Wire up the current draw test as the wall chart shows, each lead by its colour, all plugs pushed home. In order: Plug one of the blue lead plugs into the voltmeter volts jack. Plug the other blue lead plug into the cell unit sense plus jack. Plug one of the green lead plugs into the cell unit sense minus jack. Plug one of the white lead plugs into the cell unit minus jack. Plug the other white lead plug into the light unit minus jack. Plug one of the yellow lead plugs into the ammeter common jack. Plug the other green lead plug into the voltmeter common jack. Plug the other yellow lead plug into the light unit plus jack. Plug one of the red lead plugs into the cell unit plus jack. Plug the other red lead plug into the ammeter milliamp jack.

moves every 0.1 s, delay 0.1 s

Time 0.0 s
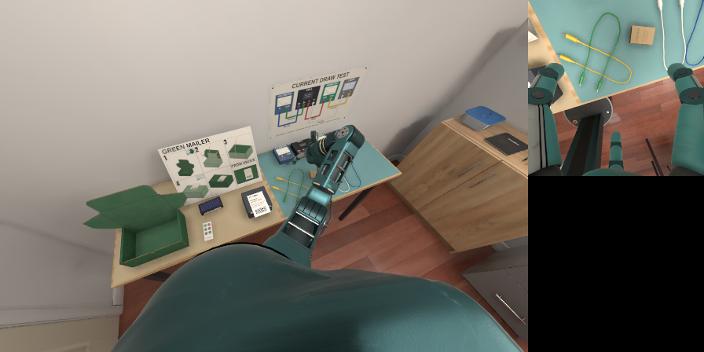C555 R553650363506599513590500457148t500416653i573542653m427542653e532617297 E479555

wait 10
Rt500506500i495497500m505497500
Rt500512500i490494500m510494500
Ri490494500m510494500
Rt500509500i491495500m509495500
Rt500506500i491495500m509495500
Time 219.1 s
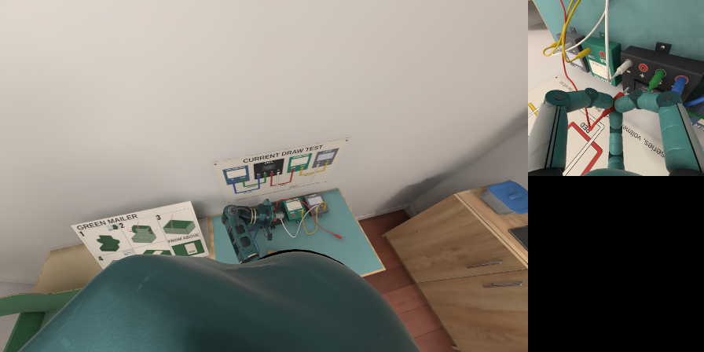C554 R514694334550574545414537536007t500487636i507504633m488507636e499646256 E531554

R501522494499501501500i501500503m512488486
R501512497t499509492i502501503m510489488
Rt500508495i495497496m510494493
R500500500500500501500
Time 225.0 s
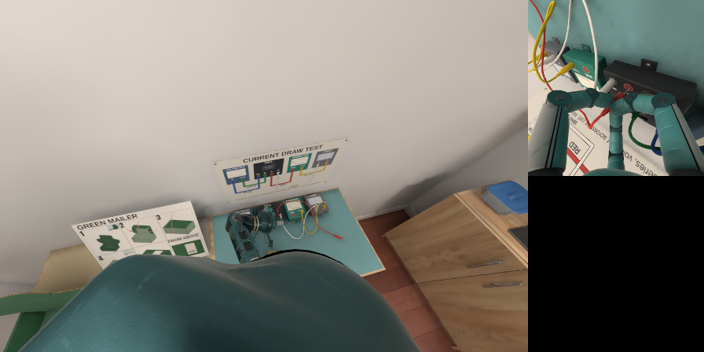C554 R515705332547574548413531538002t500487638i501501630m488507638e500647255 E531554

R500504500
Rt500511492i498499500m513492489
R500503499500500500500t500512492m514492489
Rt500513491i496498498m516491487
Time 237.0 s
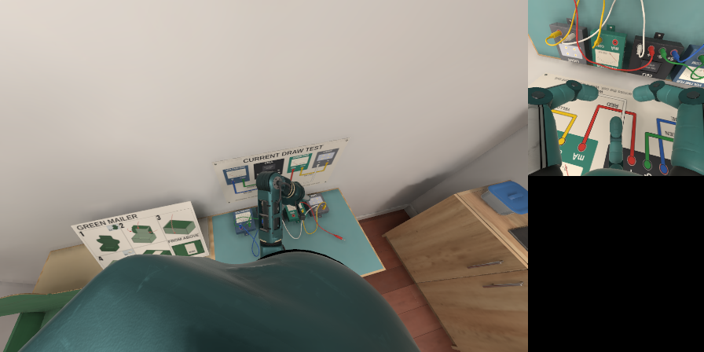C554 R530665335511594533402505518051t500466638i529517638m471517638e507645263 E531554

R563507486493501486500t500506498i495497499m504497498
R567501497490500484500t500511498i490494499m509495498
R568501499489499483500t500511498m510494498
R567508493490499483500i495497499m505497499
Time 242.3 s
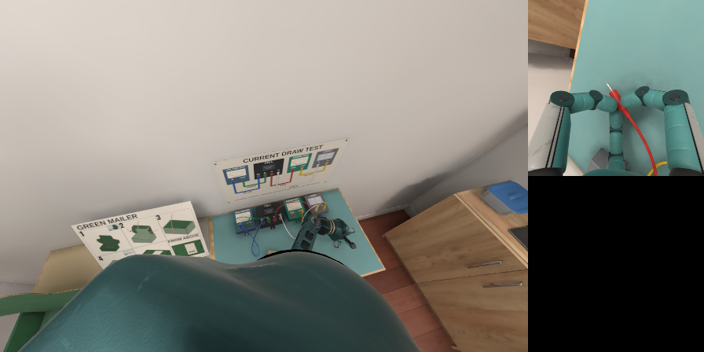C554 R594713313553585502415553497008t500492633i514508637m489506636e518645260 E531554

R506456506501503499500t500500501i485493487m513495490
R505445506501503499500i485493487m513495490
R500438507502502501500i485493487m513496490
R493437511504501505500i485493487m513496490
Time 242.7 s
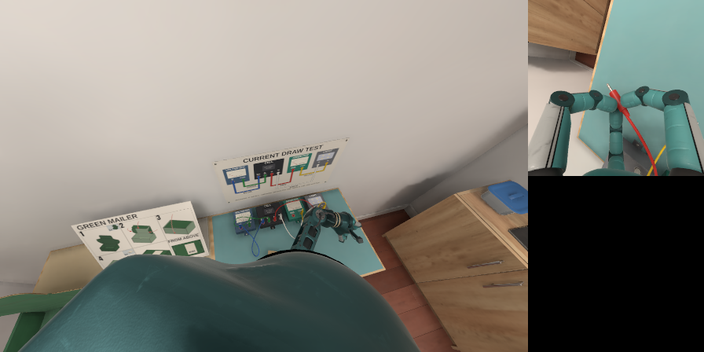C554 R596696315554584501416554500008t500492633i514508636m489506636e517646258 E531554

R483450523509503511500i485493487m513496490
R474466535514506516500i485493487m514496490
R464476533514508523500t500500501i485494487m514496489
R457480524512508528500i485494487m514496489
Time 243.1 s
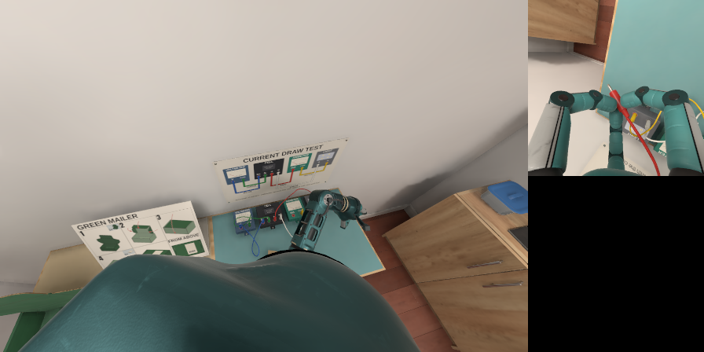C554 R590675324543590510410542511008t500492633i514508636m489506636e519644264 E531554

R455487518510508531500i485494487m514497489
R455494517510507532500i485494488m514497490
R455499517510508532500i485494488m514497490
R454503516509509532500t500500501i485494487m514497489
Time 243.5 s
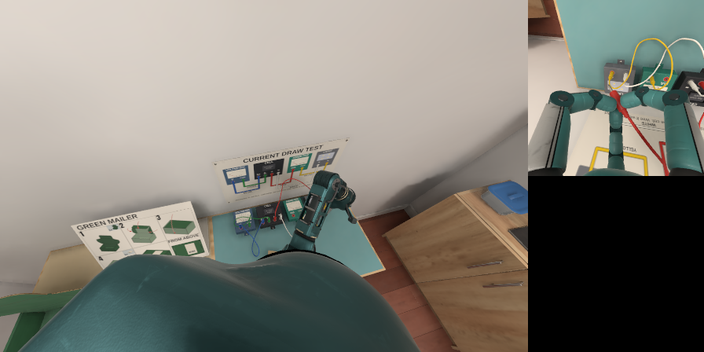C554 R568669334500597525404493525008t500492634i513508636m489506636e524640272 E531554

R452506513508508532500i485494487m514497489
R453511510508507531500i485494487m514497489
R461526505506506526500i485494487m514497489
R473541502503505520500t500500502i485494487m514497489
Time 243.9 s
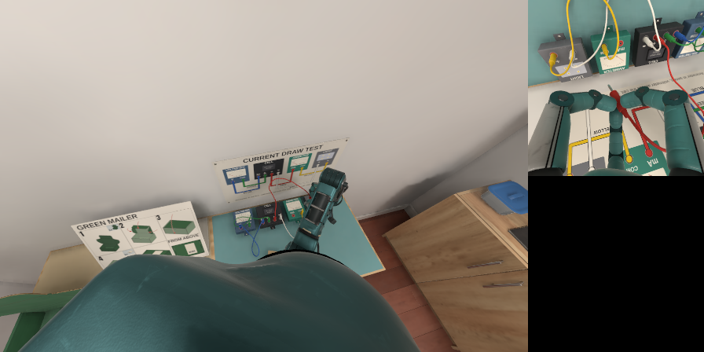C554 R549671339467587536416455531008t500491634i513508636m489506636e524640271 E531554

R483549500501503513500i485494487m514497489
R490547499500502507500i485494487m514497489
R494541496500502504500i485494487m514497489
R496535495t500501500i485494488m514497490
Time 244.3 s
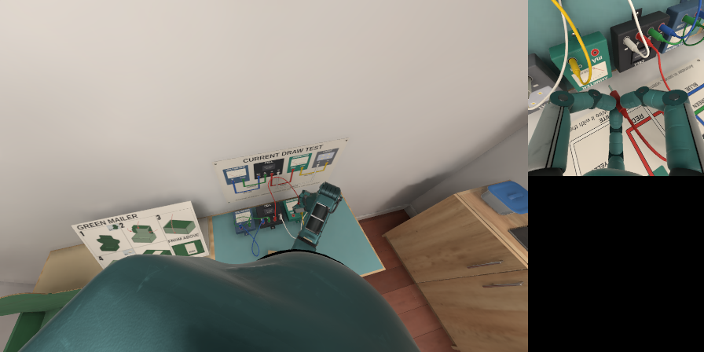C554 R540689340451578540429438533008t500491636i513508635m489506635e522642267 E531554

R497528494t500508493i487492491m512493491
R498521495499501500500
R499512497t500507494
hold
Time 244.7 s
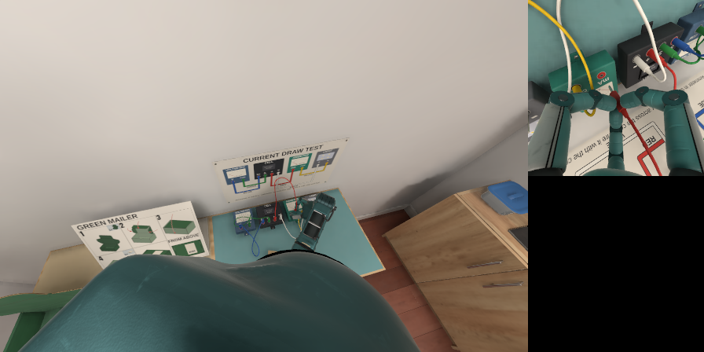C554 R539701338450577540431437535007t500493633i513508636m489506636e521643265 E531554

R500501500t500504498
hold
R500501499
R501504496499500499500
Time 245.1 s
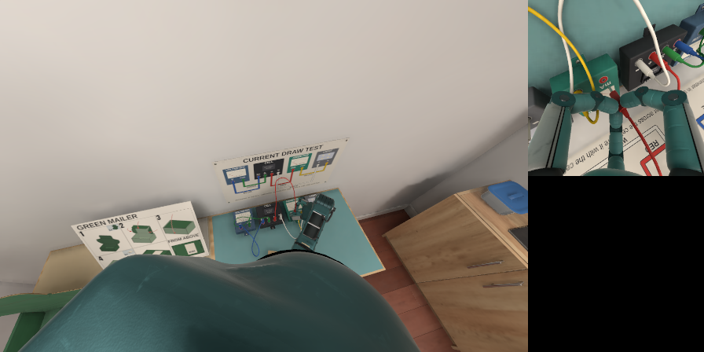C554 R539702338450577540431437535006t500494631i513508637m489506636e521643264 E531554

R502507494497500498500
R501506496
R499504501
hold
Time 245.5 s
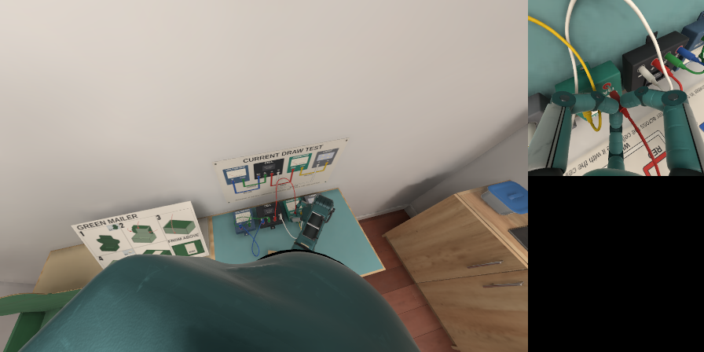C554 R539704336452579538430439536006t500495631i513508637m489506636e521644264 E531554

Rt500503499i486492490m513492490
hold
Rt500503499
R500500501
R500501503t500504499m514492489
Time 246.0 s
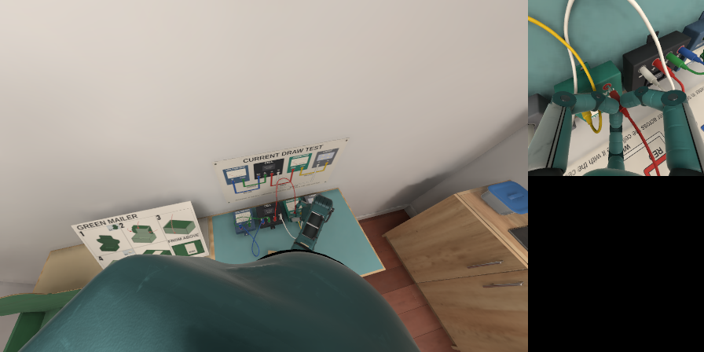C554 R539704337452579538430439536005t500495632i513508637m489506637e521644264 E531554

R499502505i485492489
R499503505
R499502504t500504498
R499503501
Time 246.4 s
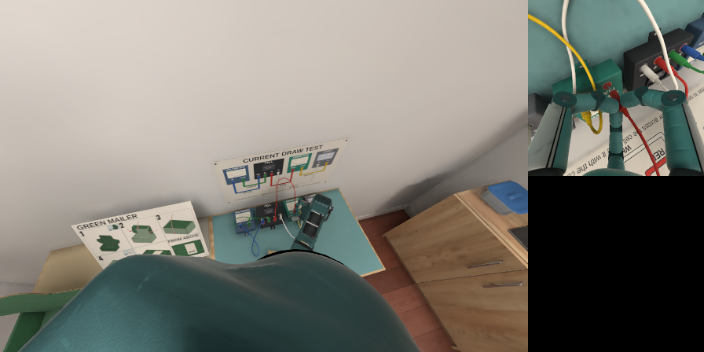C554 R539705338452579538430439536005t500495632i513508638m489506637e521643266 E531554

R500503500
hold
hold
R500501500
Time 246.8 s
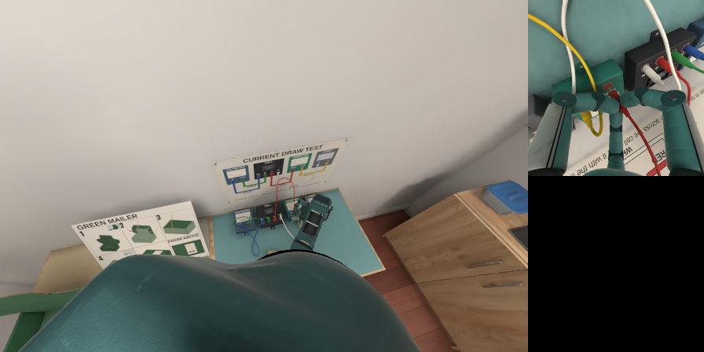C554 R539706339452579538430439536005t500495632i513508638m489506637e521643266 E531554

hold
Rt500505497i483490486m516491486
R500502499t500507497i482489485m518490485
R499503498t500507496i481489484m518490484
R499505497
R500506498
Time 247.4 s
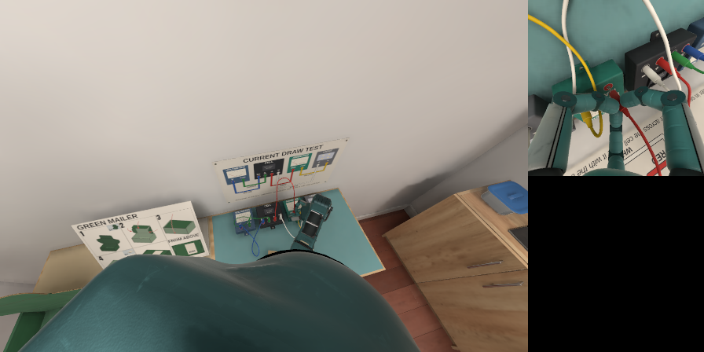C554 R538706339452579539430439536005t500496632i513508638m489506638e521643266 E531554

R501507498
R501508499
R500507499
hold
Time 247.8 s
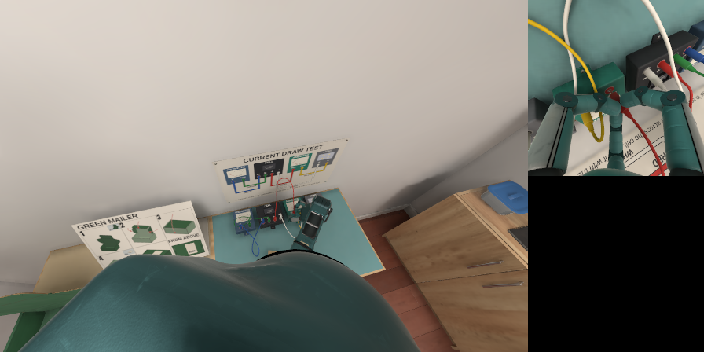C554 R539708338452578539430439536004t500498630i513508638m489506638e522643266 E531554

hold
R499501499t500504499
R498500499498500499500t500500501i485492488m514492488
R497499500492500493500t500491505i495497495m504498495
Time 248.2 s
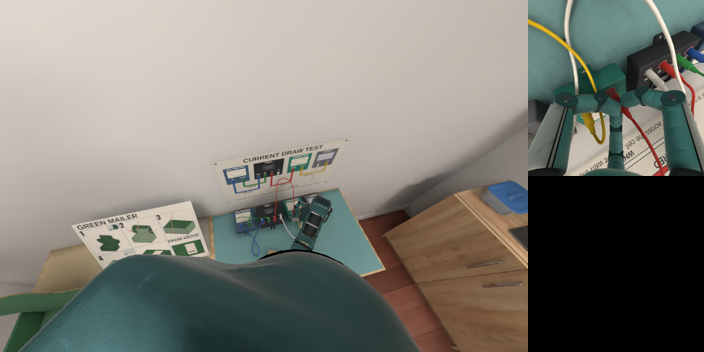C554 R539708338452578539430439536004t500497630i513508638m489506638e521643266 E531554

R496499501485501486500t500485506i502501498m497502498
R495499502482501482500t500485506i503502499m496503499
R495499502483501483500t500501503i500500499m500500499
R496499502489501489500t500505501i500500501m500500501
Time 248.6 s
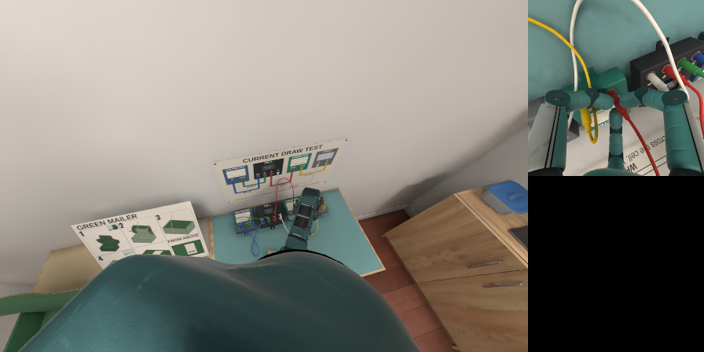C554 R538708338469592522420462547016t500483636i514508636m486508636e518641273 E531554

Ri499500500
Rt500504498i496498498m504498498
R500500500t500511492i486492490m514492490
Rt500517486i479488482m522487481
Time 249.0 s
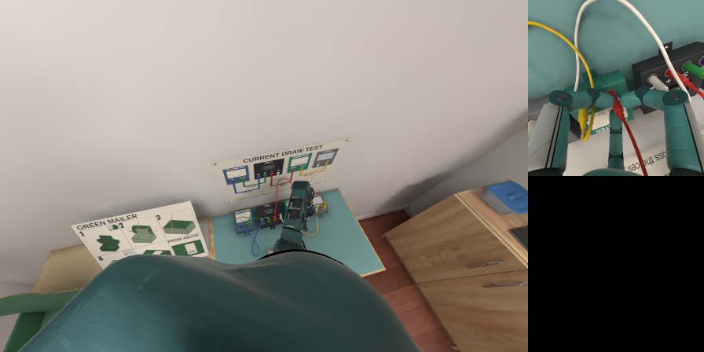C554 R537708338475596516419471550011t500488637i512507636m487508637e517640275 E531554

R499500501t500517485i480489482m522488480
R498504501t500519484i479488480m523487478
R498508501t500518485
R498510501
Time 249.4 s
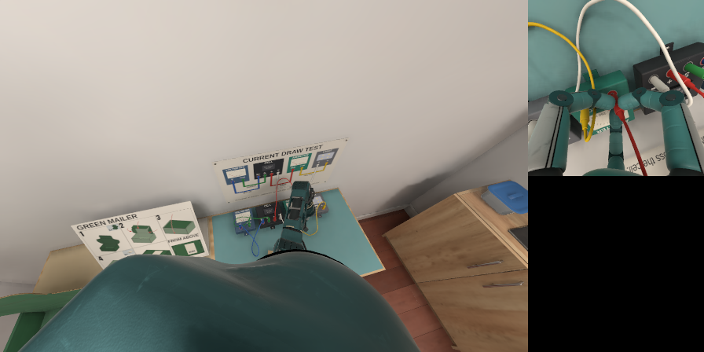C554 R538708338476596516419471550008t500490636i511506635m488507636e518640276 E531554

R498512501
R497513501
R497513501
hold
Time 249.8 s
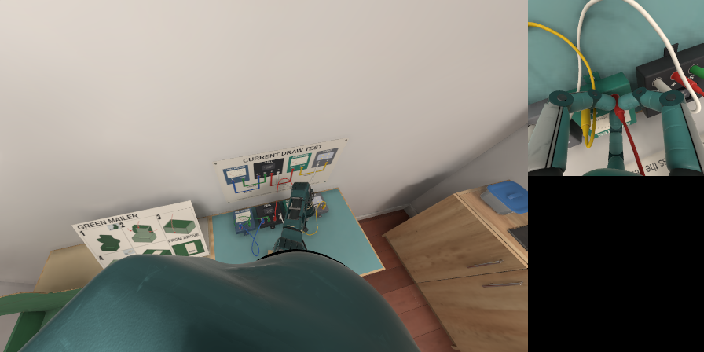C554 R538710339476596516419471550008t500490635i511506634m488507636e518640277 E531554

hold
R497506501
R497502501
R497499501
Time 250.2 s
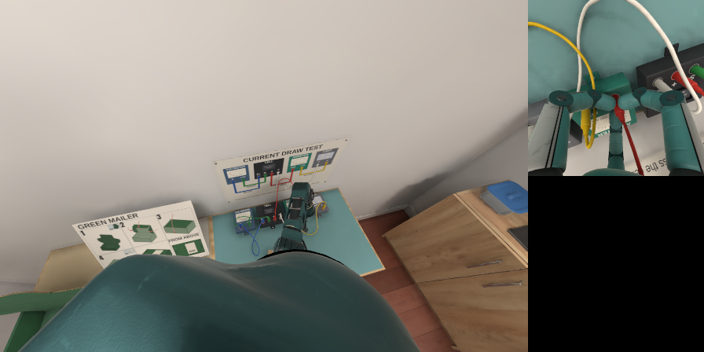C554 R538710339476596516419471550008t500490635i511506634m488507636e518640277 E531554

R497498501
R497497501
hold
R497498501
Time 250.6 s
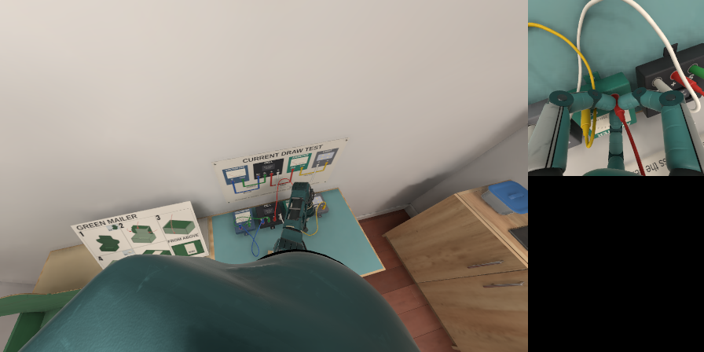C554 R538710338475596515419471550007t500490636i511506635m488507636e517640275 E531554

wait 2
Rt500512490i484491485m518490484
Rt500502496i494497495m507496494
Rt500494501i503502501m499501500
Rt500493501i504503501m497502501
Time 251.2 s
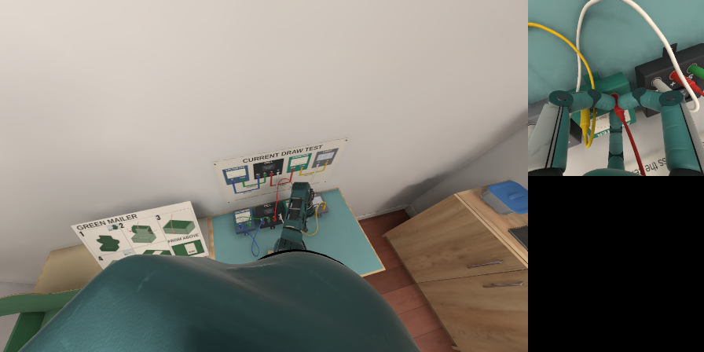C554 R537710338475596515419471550009t500489635i511506635m488507636e518640275 E531554

Rt500493502i505503502
Ri503502501
Rt500499500i501501500
R500498500t500498500i502501500m498501500
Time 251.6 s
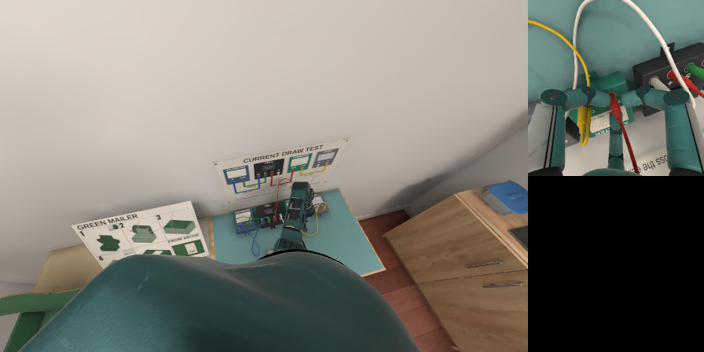C554 R537709338475596516419471550018t500482637i515509637m485508637e518640275 E531554

R500486500t500493500i506504500m493504500
R501472501t500487502i511506500m489506500
R506459506502498498500t500485503i514508504m485508504
R511451511504496497500t500485508i515508509m486508509
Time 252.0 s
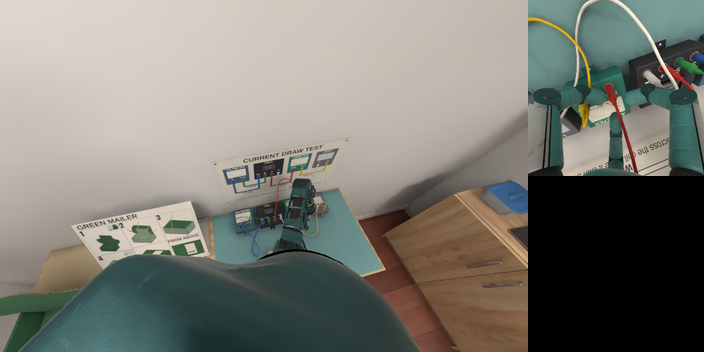C554 R538699339476596517418471549040t500471638i524514637m476514637e518640275 E531554

R517446514507495496500t500490508i510506509m490506509
R522442516509495495500
R525440514511495495500t500499502
R525444508512494498500
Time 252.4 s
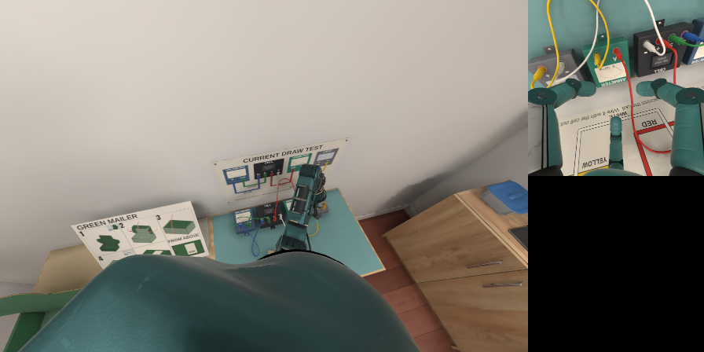C554 R545678344481595525413471541062t500461646i534520646m466520646e520639277 E531554

R522464491515494505500
R516485474517493512500
R505499455517492512500
R495503443515493508500t500499500
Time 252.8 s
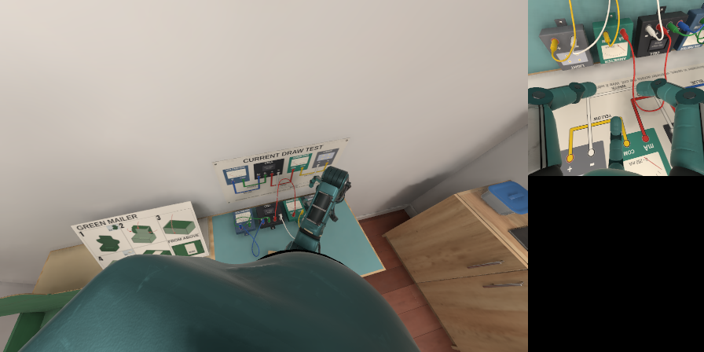C554 R553665339469585543414456525062t500462646i534520646m466520646e525640272 E531554

R488507441514494506500
R485510446513495506500
R485510454511496506500
R487509459509497505500
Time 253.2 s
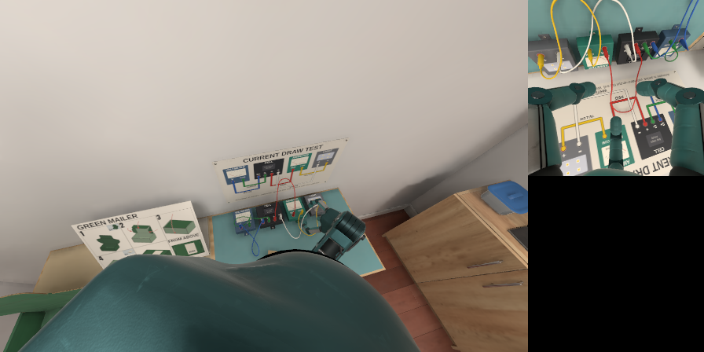C554 R548668316458572555417445508062t500461646i534520646m466520646e516647249 E531554

R489510466508498504500
R490512474507499503500
R493515484505499502500
R496517492
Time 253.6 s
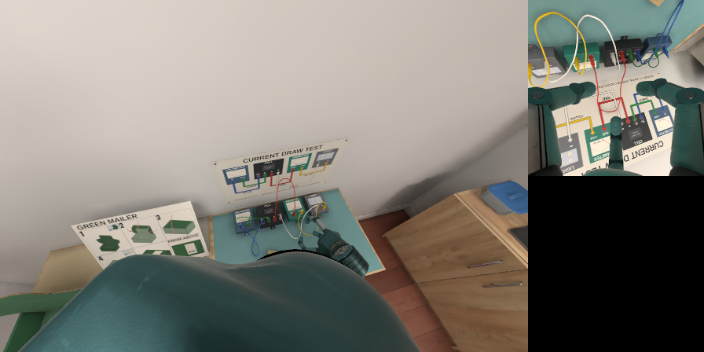C554 R543672303453563562419441499062t500461646i534520646m466520646e502648238 E531554

R499512498501500501500
hold
hold
hold
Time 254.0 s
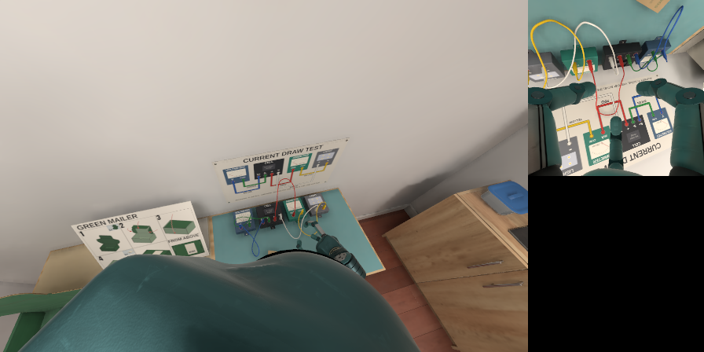C554 R542676302452561563420440498062t500461646i534520646m466520646e499648236 E531554

hold
hold
hold
R500500500
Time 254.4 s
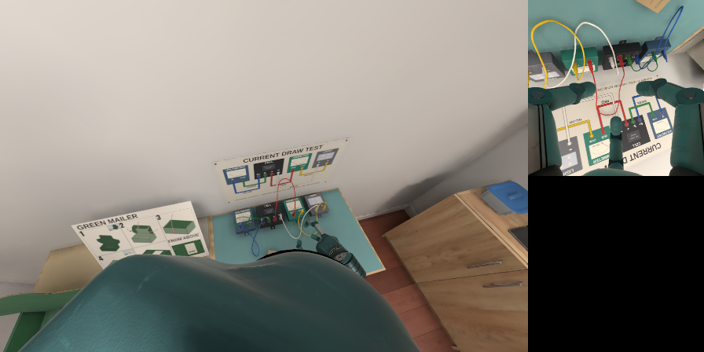C554 R543676302452561563420440498062t500461646i534520646m466520646e499648237 E531554

hold
hold
hold
hold
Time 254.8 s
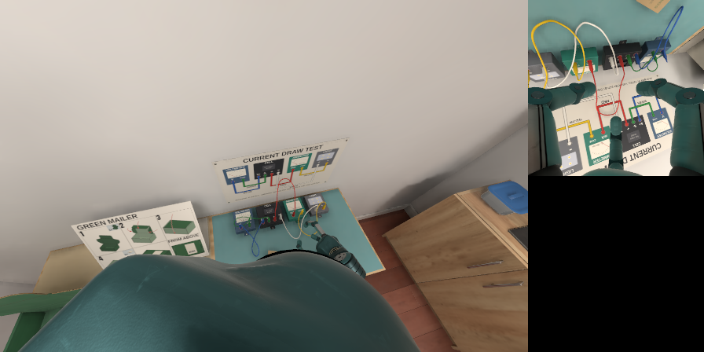C554 R542676302452561563420440498062t500461646i534520646m466520646e499648237 E531554

hold
hold
hold
hold
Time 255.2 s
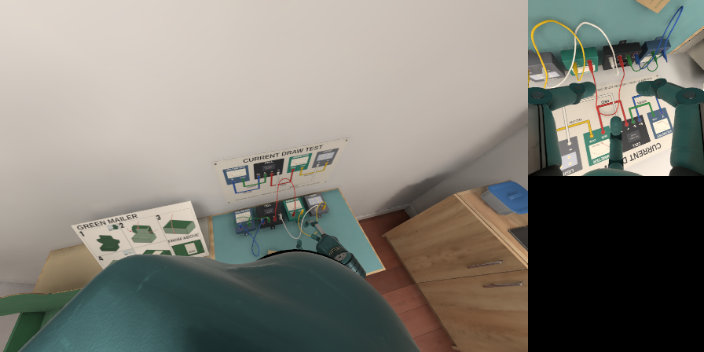C554 R542676302452561563420440498062t500461646i534520646m466520646e499648237 E531554

done
